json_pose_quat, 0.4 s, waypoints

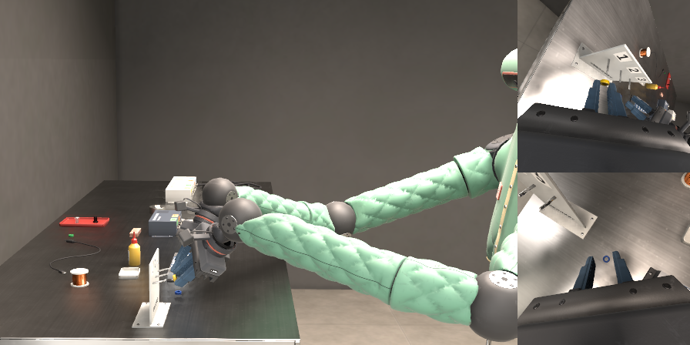R 966 262 56, 38 44 -81, 77 -64 1, 32. L 928 458 103, 65 -34 -68, 25 -76 60, 15. Camera 636 1882 555, 9 -98 -15, -100 -9 1
{"right": {"position": [0.966, 0.262, 0.056], "rotation": [0.127, -0.862, -0.404, -0.279], "gripper": 0.032}, "left": {"position": [0.928, 0.458, 0.103], "rotation": [0.264, 0.889, 0.227, 0.296], "gripper": 0.015}}

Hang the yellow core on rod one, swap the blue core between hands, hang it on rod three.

{"right": {"position": [0.967, 0.263, 0.050]}, "left": {"position": [0.932, 0.459, 0.103], "gripper": 0.000}}
